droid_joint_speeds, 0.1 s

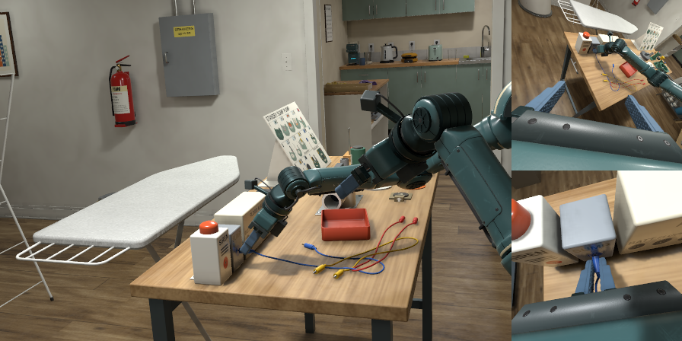R joints 57 29 -52 62 -148 63 41, 696 -295 904, 59 -15 -79, -23 -97 1, 11. L joints 50 48 -22 126 -93 76 17, 434 118 1174, 40 -74 -54, -76 -60 26, 110. Torso joints 430. Base. Camera 521 1094 1415, 10 -97 -22, -99 -8 -7

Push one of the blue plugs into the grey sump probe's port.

[0.08, -0.11, 0.00, -0.31, 0.04, -0.13, -0.13, 1.00, 0.00, 0.00, 0.00, -0.01, 0.00, 0.00, -0.01, 0.00, 0.000, 0.000, 0.000, 0.00]
